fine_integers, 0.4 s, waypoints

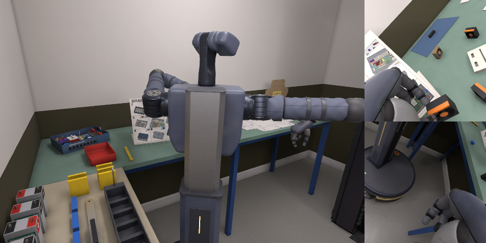R 286 -508 90, 3 -12 -99, -15 98 -13, 18, tips 15 24 124, 15 70 125, 7 44 73, -10 40 66, -21 39 60. L 407 21 151, 14 2 -99, -97 -18 -14, 6, tips 15 -33 124, 16 -64 125, 7 -45 63, -10 -43 55, -22 -42 51. Base. Camera -822 -13 547, 94 12 -31, 13 -99 1
28644,-50760,8983,-2412,31096,-1943,1816,1548,2368,12410,1491,6996,12530,664,4370,7347,-969,3995,6618,-2104,3938,5987,40711,2127,15071,-23260,19444,-1408,597,1534,-3338,12434,1567,-6406,12506,651,-4463,6287,-998,-4333,5542,-2202,-4175,5055,0,0,0

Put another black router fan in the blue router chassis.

28629,-50777,9000,-2407,31092,-1944,1832,1561,2445,12414,1523,6913,12527,655,4397,7286,-974,3985,6613,-2169,3949,5942,41032,2975,30262,-23376,19351,-1371,0,1619,-4197,12207,1652,-5621,12322,647,-4487,6354,-1011,-4359,5533,-2162,-4176,5047,0,0,0
